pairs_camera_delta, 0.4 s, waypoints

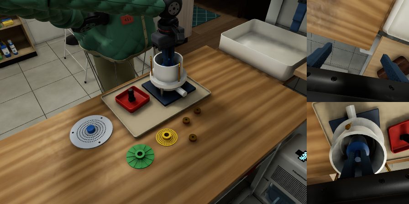R 56 -153 839, 5 72 69, -80 44 -40, 13. L 422 -231 626, 5 72 69, 74 -49 46, 110. Camera 604, -5 -73 -69

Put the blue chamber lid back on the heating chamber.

R: position x=+0 y=+1 z=+1 rotation rx=+0.1 ry=+0.1 rz=-0.1 grip=+37 | L: position x=+0 y=+0 z=+0
